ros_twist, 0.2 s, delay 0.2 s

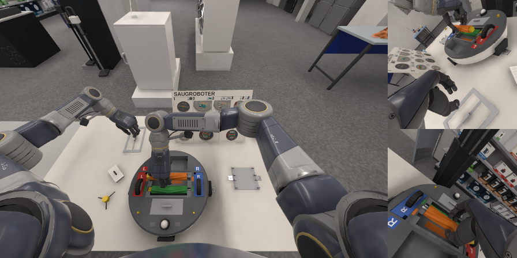R 281 106 135, -1 -1 -100, -100 0 1, 24, tips 15 27 124, 24 67 125, 6 66 125, -10 42 56, -22 42 51. L 505 330 113, 1 0 -100, 23 97 0, 20, tips 15 -29 124, 24 -64 125, 6 -64 125, -10 -41 66, -22 -39 60. Base. Head 0 52. Camera 109 4 666, 61 0 -79, 0 -100 0

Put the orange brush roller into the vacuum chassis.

right_twist: {linear: {x: 0.000, y: 0.002, z: -0.004}, angular: {x: -0.01, y: -0.01, z: -0.02}}
right_gripper: {position: 0.010}
right_thumb: {thumb_x: 0.000, thumb_y: 0.000, thumb_z: 0.000}
right_index: {index_x: 0.000, index_y: 0.000, index_z: 0.000}
right_middle: {middle_x: 0.000, middle_y: 0.000, middle_z: 0.000}
right_ring: {ring_x: 0.000, ring_y: 0.000, ring_z: 0.000}
right_little: {little_x: 0.000, little_y: 0.000, little_z: 0.000}
left_twist: {linear: {x: 0.052, y: 0.048, z: -0.141}, angular: {x: 0.01, y: 0.03, z: 0.46}}
left_gripper: {position: 0.020}
left_thumb: {thumb_x: 0.000, thumb_y: 0.000, thumb_z: 0.000}
left_index: {index_x: 0.000, index_y: 0.000, index_z: 0.000}
left_middle: {middle_x: 0.000, middle_y: 0.000, middle_z: 0.000}
left_ring: {ring_x: 0.000, ring_y: 0.000, ring_z: 0.000}
left_little: {little_x: 0.000, little_y: 0.000, little_z: 0.000}
cmd_vel: {linear: {x: 0.000, y: 0.000}, angular: {z: 0.00}}
head: {pan: 0.00, tilt: 0.00}
